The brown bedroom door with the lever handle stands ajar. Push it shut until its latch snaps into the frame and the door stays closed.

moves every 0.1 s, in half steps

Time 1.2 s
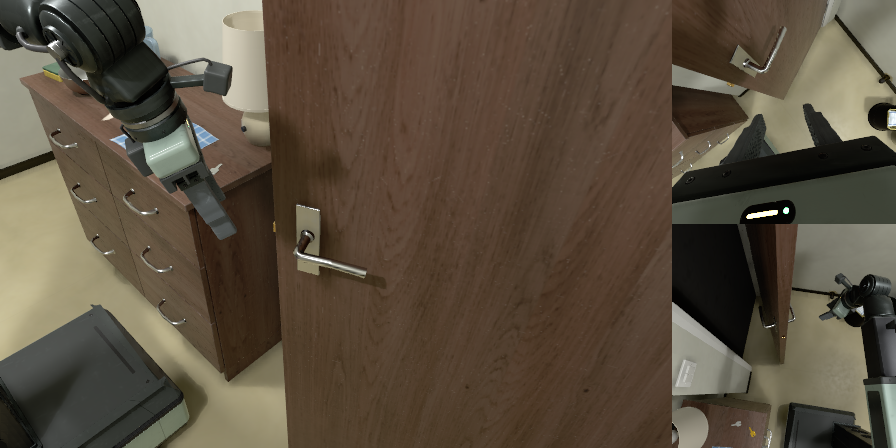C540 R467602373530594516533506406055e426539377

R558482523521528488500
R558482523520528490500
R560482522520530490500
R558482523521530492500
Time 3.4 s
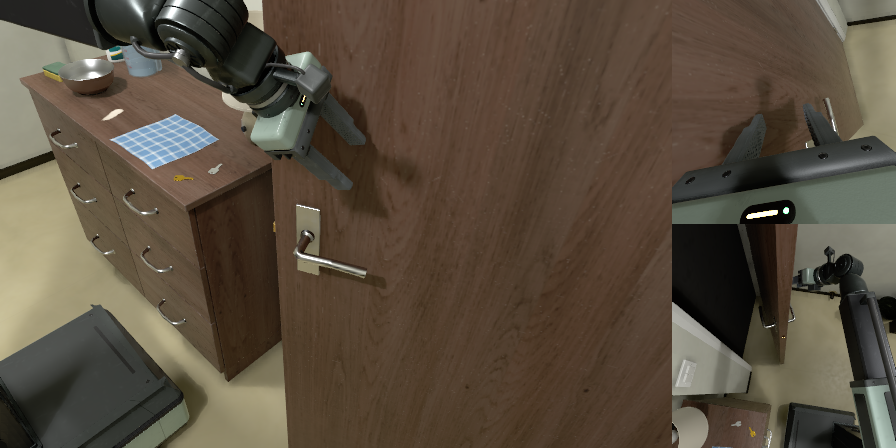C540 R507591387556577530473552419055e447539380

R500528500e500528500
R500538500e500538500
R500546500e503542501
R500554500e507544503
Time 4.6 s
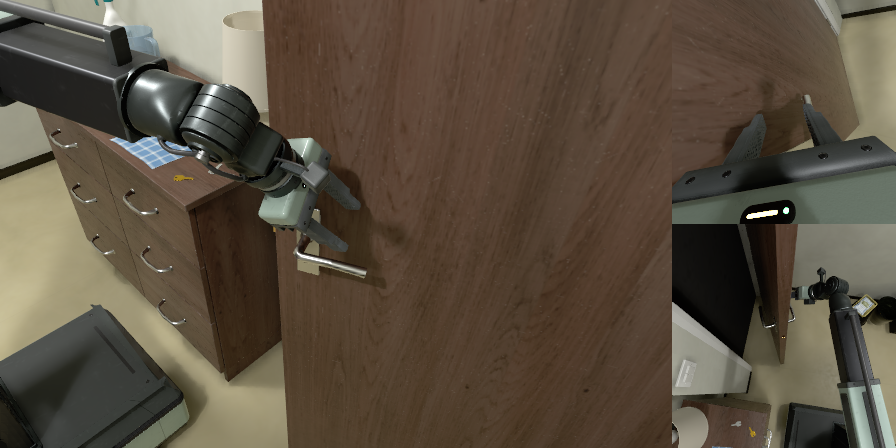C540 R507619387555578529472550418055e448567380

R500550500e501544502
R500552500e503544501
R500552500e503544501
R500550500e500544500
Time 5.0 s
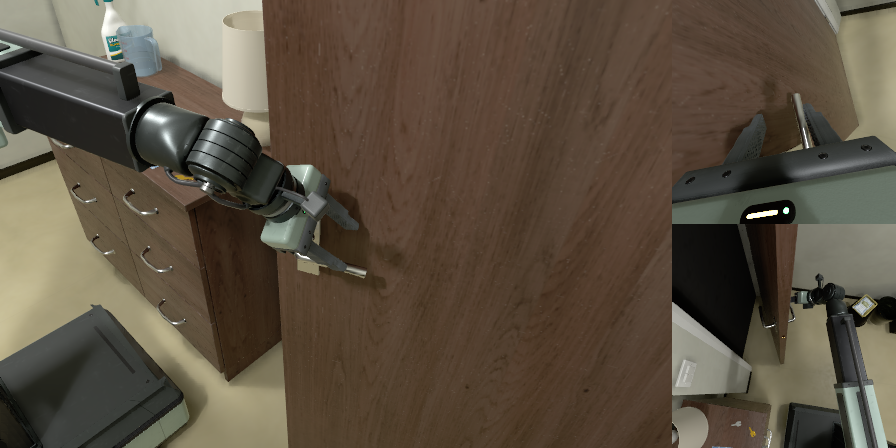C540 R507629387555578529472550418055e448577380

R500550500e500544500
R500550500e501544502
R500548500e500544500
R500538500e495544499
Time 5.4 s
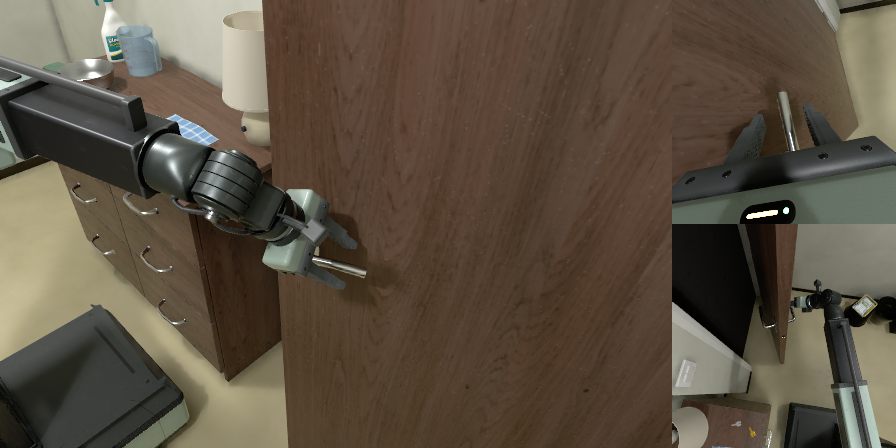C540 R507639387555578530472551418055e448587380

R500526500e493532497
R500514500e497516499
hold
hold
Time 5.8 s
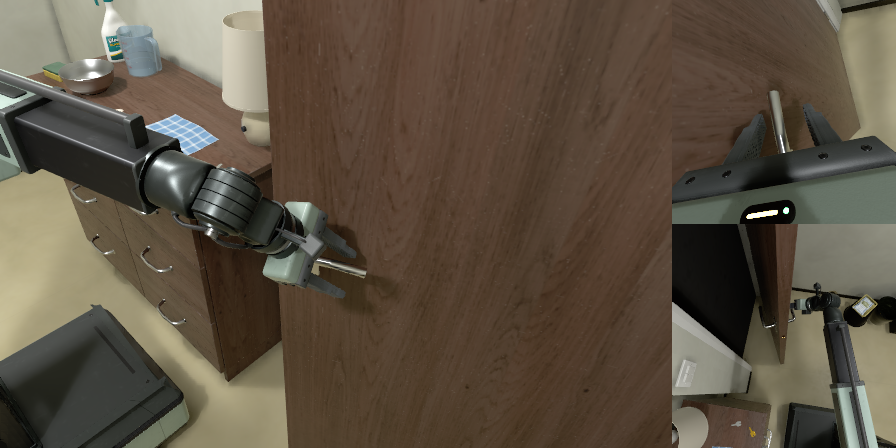C540 R507643387556577530473552419055e448591380

R500498500500500500460
R500498500500500500460
R500500500500500500460
R498500501500500500460
R497500495500500500482
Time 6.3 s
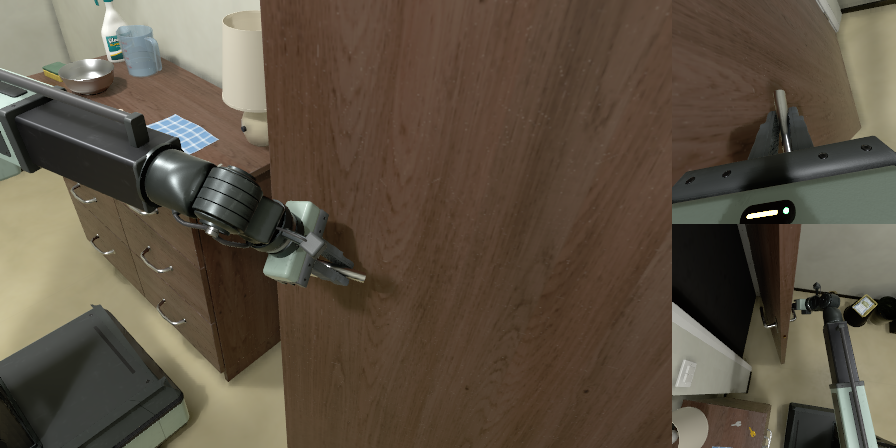C540 R507642387557577530473552419016e447591380

hold
hold
R501500509501502502500
R503500520501504502500
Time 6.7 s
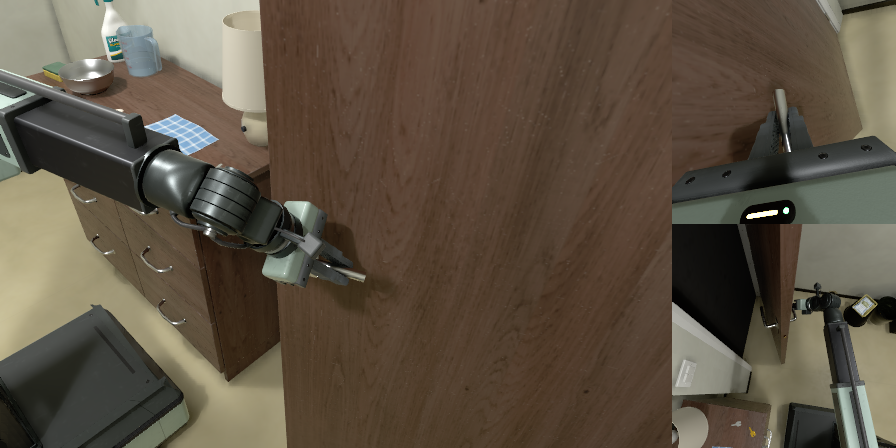C540 R507642388557576530473552419016e447591380

R507500535502506503500
R510500548502508503500
R516502561503512505500
R521506574504514507500
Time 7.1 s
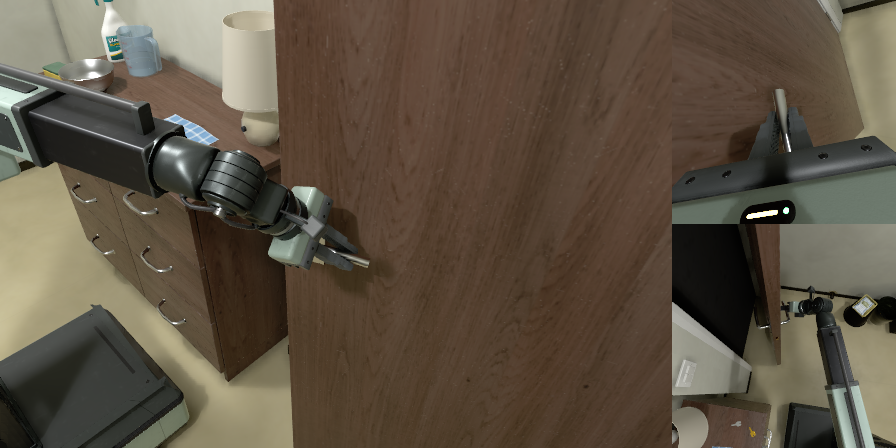C540 R510642397559576527468553421016e448591390

R526512585508516514500
R529518590512518521500
R529520590516516526500
R530518587518514526500
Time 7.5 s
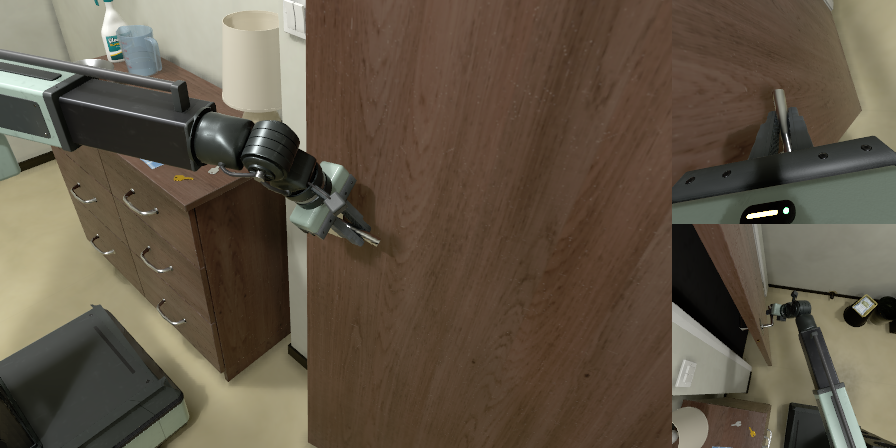C540 R516645415552581526452553431016e457591406

R529520583518512529500
R527522579514512531500
R528520577511510530500
R531520577511510533500
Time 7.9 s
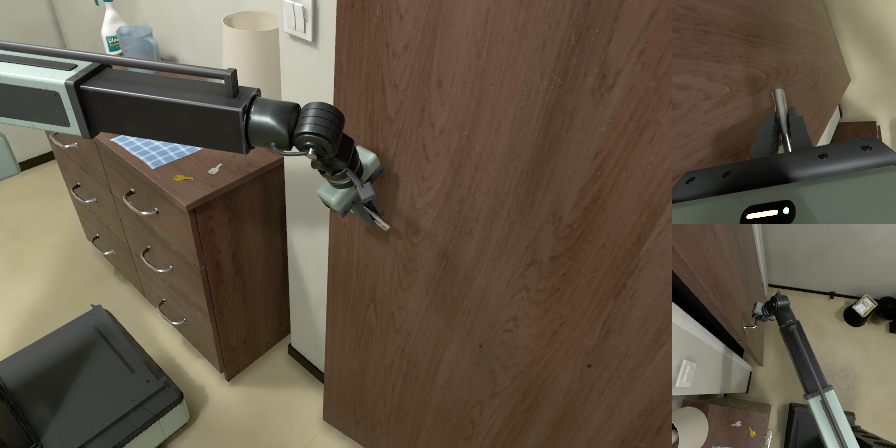C540 R523649433537587531435549442016e474591418

R531516575507508531500
R530514568505508527500
R528510558502506522500
R526506547502506515500
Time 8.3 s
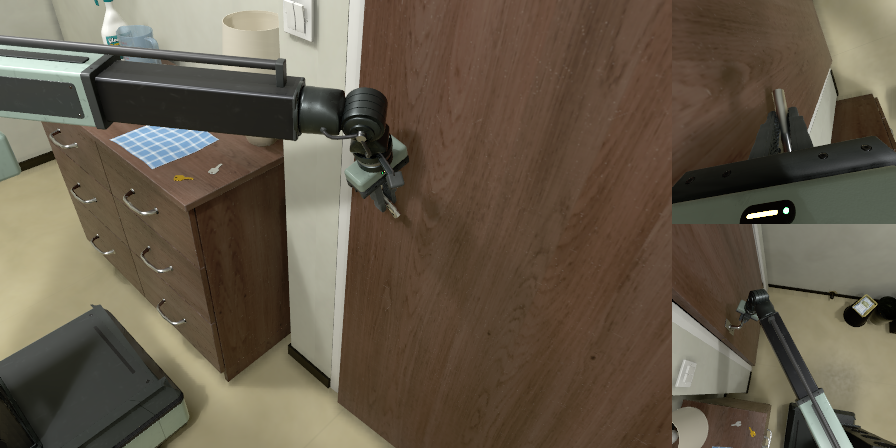C540 R530652447524591534424539448016e490591429

R521502534501506509500
R516500526501506506500
R511500519500506504500
R510500517500506504500
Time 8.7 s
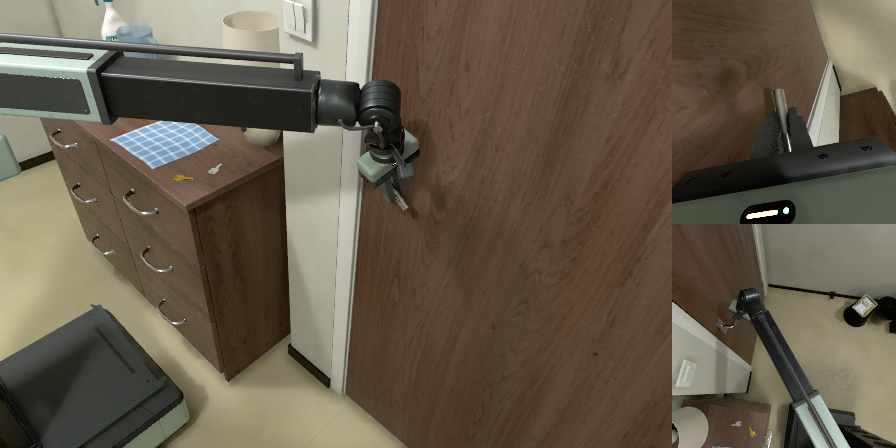C540 R535652454523592533422538450016e495591435

R510498508498508497500
R514492508497510483500
R516488504493512474500
R518484503489512470500
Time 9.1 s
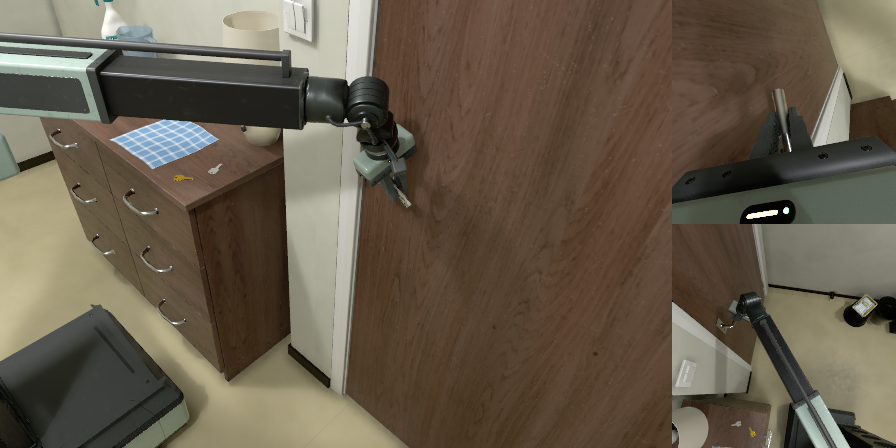C540 R536650453535589529425545452016e489591437

R518482503484510470500
R517480501482506471500
R515478502481504472500
R514476501476502472500
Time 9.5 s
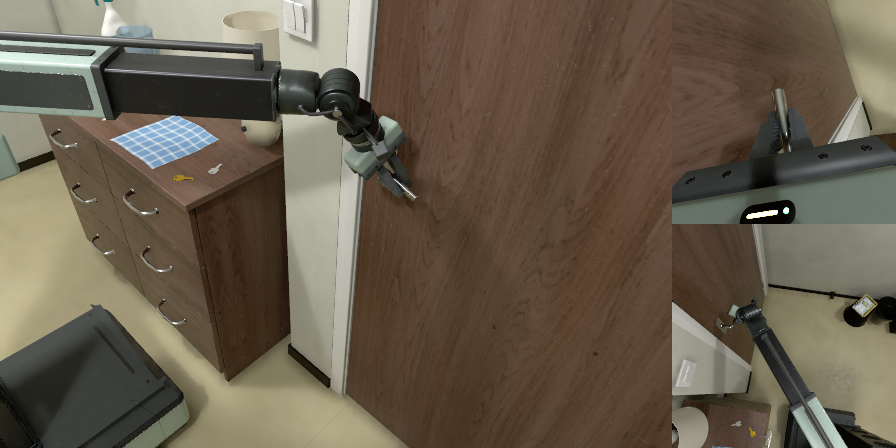C540 R538646451554583516434553448016e478591443

R513480502478500479500
R508486502482500485526
R507492503486500492500
R507494503491500496500
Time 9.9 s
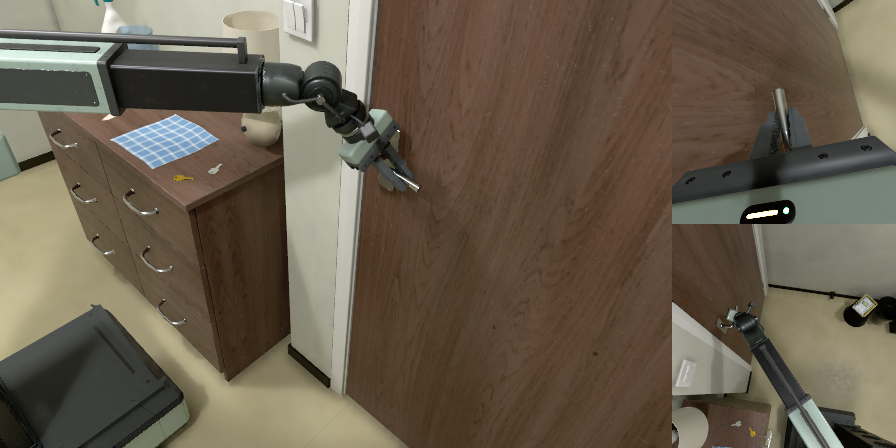C540 R539642451565576503441553439027e471591450

R504498500495502499500
hold
hold
hold
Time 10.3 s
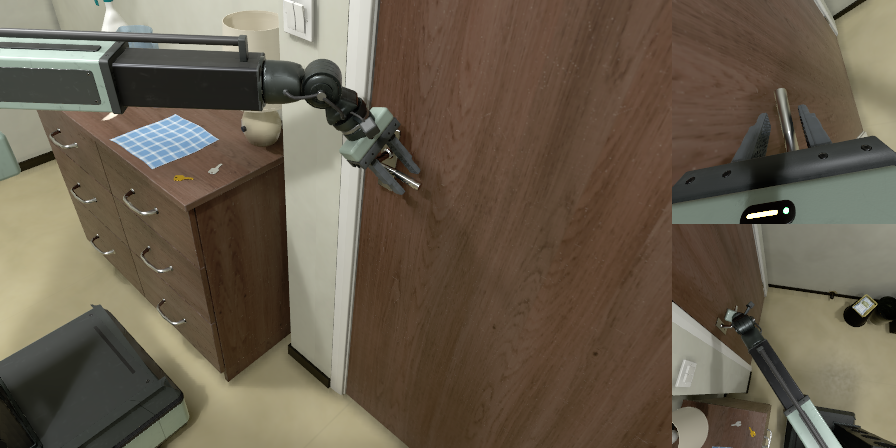C540 R540642451565576501441552438042e471591451

hold
R492488498500500493500
R483476492501500486500
R466464479501500478500
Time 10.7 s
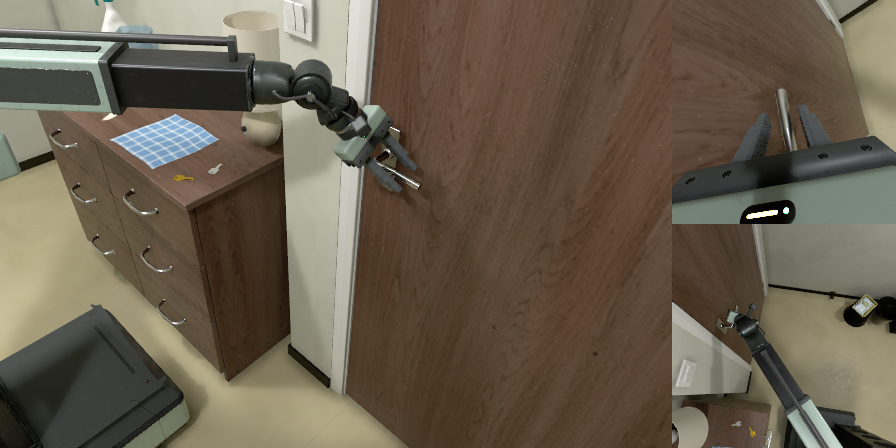C540 R537638450571571501445556438042e467591451

R453456465501500474540
R438464449499500479540
R433476436500500488540
R435488432500500493540
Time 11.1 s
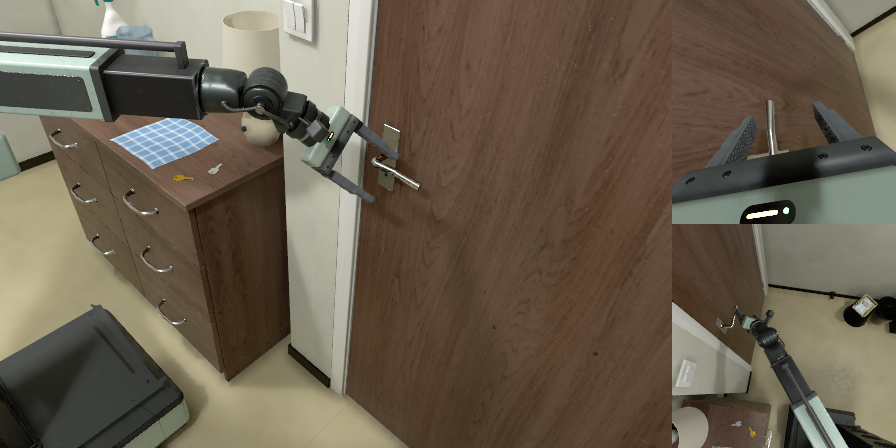C540 R524632438579561501453563438082e448591442

R439494434501500497528
R452498447
R465500462
R484502482
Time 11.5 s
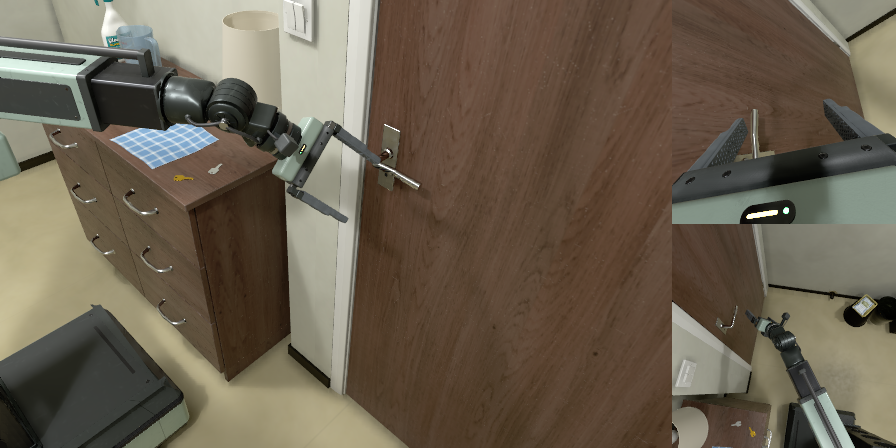C540 R514631428580560501453563438109e437591433

hold
R500500500
hold
R500500500
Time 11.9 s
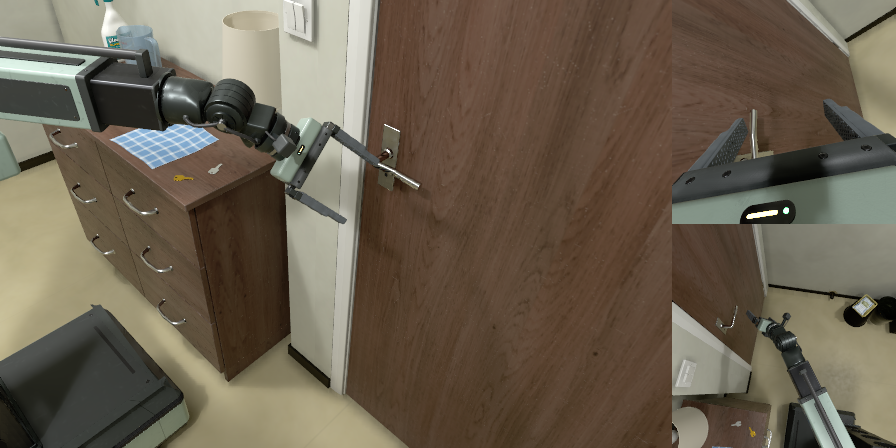C540 R514631428580561501453563438109e436591432

hold
hold
hold
hold
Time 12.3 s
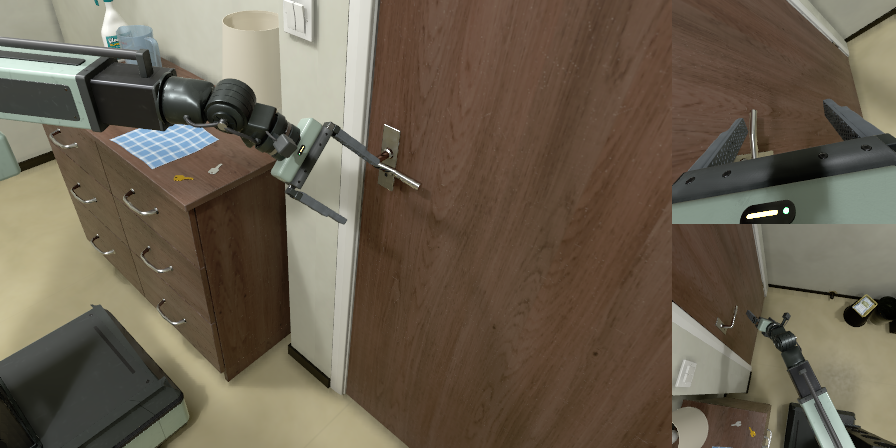C540 R514632428579561501453563438109e436591432

hold
hold
hold
hold
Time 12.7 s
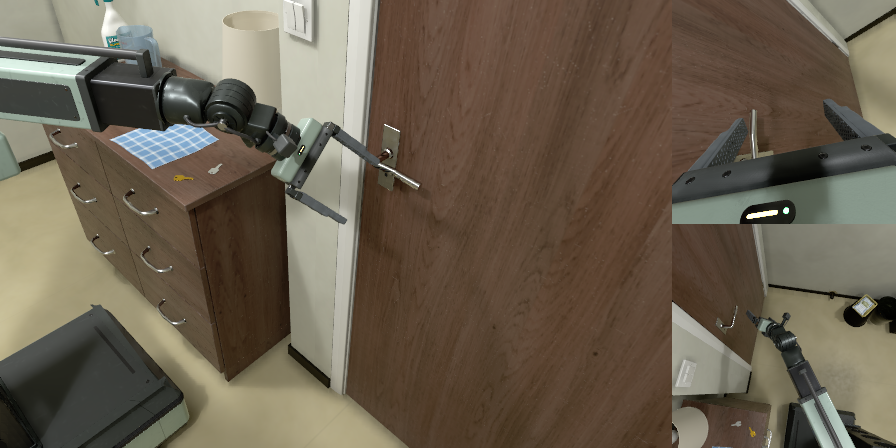C540 R514632428579561501453563438109e436591432

hold
hold
hold
hold
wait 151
done
